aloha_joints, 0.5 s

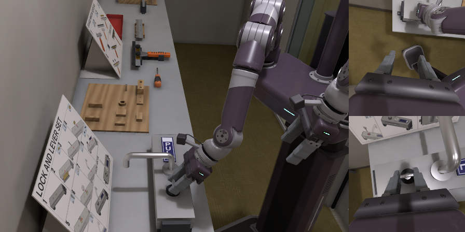R joints -40 48 42 59 110 -35 126, 520 37 105, 53 -25 -81, -44 -90 0, 35. L joints 28 -3 18 124 31 43 98, 346 254 346, 22 -29 -93, -53 -84 14, 60. Torso joints 855. Base. Camera 969 685 879, -46 -69 -56, -86 50 8
[0.494, -0.059, 0.310, 2.156, 0.546, 0.753, 1.705, 0.63, -0.690, 0.831, 0.741, 1.037, 1.926, -0.605, 2.202, 0.37, 0.855, 0.000, 0.000, 0.000]

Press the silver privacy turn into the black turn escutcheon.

[0.495, -0.061, 0.308, 2.157, 0.544, 0.757, 1.708, 0.63, -0.688, 0.828, 0.733, 1.049, 1.945, -0.601, 2.180, 0.01, 0.854, 0.000, 0.000, 0.000]
